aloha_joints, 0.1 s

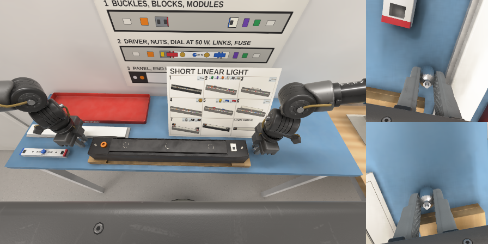R joints 88 45 -122 122 -61 -18 74, 386 -306 876, -1 0 -100, -100 3 1, 19. L joints 89 60 -122 108 -59 -10 44, 418 429 876, -1 0 -100, 100 -2 -1, 19. Torso joints 818. Base. Head 0 57. Camera 120 0 1500, 54 0 -84, 0 -100 0
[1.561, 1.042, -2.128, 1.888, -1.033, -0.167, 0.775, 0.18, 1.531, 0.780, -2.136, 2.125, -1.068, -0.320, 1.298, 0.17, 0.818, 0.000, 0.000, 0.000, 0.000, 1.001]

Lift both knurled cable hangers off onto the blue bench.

[1.561, 1.043, -2.128, 1.889, -1.032, -0.168, 0.778, 0.31, 1.531, 0.779, -2.136, 2.126, -1.068, -0.323, 1.299, 0.26, 0.818, 0.000, 0.000, 0.000, 0.000, 1.000]
